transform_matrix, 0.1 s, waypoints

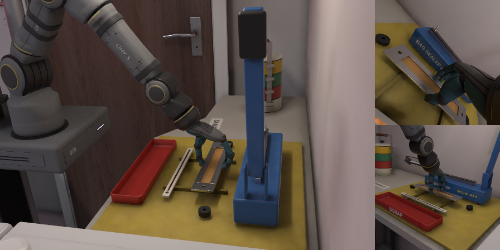R 542 -30 50, 0 0 -100, 100 1 0, 43, tips 14 12 105, 18 67 105, 3 67 105. Base. Camera 716 -824 491, -26 89 -39, 97 25 -7
matrix: -0.010 1.000 -0.002 0.542 1.000 0.010 0.001 -0.030 0.001 -0.002 -1.000 0.050; gripper: 0.043; thumb: 0.014 0.012 0.105; index: 0.018 0.067 0.105; middle: 0.003 0.067 0.105
base: 0.000 0.000 0.000

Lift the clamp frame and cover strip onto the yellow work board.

matrix: -0.006 1.000 0.000 0.542 1.000 0.006 0.001 -0.030 0.001 0.000 -1.000 0.052; gripper: 0.029; thumb: 0.015 0.033 0.100; index: 0.018 0.053 0.103; middle: 0.003 0.060 0.103
base: 0.000 0.000 0.001
